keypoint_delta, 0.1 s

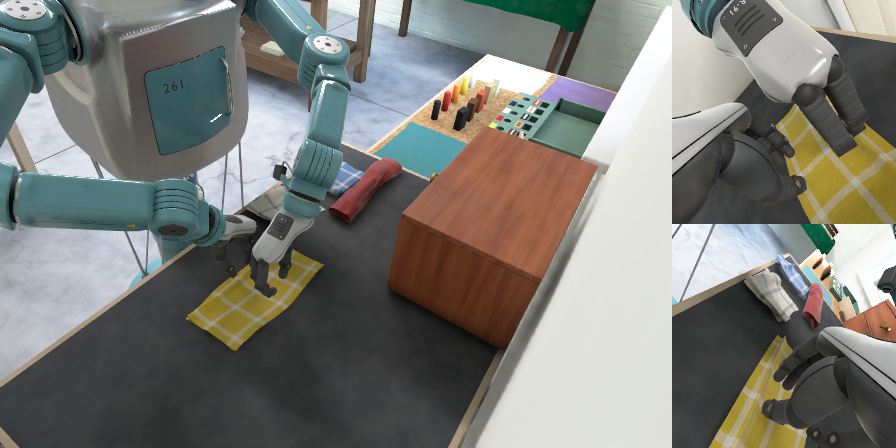R -136 640 590, 8 99 -7, 62 0 79, 24, tips 15 27 124, 21 66 125, 4 66 125. L -69 637 556, 4 100 -3, 57 0 82, 25, tips 15 -27 125, 21 -66 125, 4 -66 125. Base. Camera 687, 4 67 74, 100 -6 0

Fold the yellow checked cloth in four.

R501504502503499503496499498t499500500i500500500m500500500 L496505494505500500498500494t500500500i500499500m500499501
